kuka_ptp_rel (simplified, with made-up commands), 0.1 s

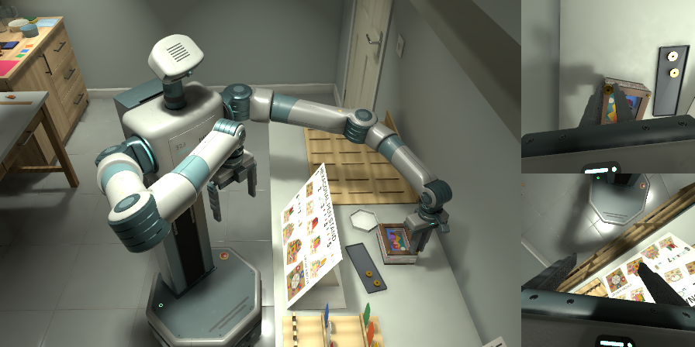R joints 113 22 -83 132 -64 87 -69, 359 -45 336, 0 0 -100, 0 100 0, 128. L joints 84 36 -95 53 91 -80 171, 768 394 82, 0 -1 -100, -45 -89 0, 21. Torso joints 742. Base. Camera 1036 -586 1227, -54 52 -67, 71 71 -3

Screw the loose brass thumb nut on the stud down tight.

L: PTP_REL {A1 -0.20, A2 -0.02, A3 0.30, A4 -0.07, A5 -0.21, A6 -0.04, A7 -10.05}
L: GRIP(13.0)
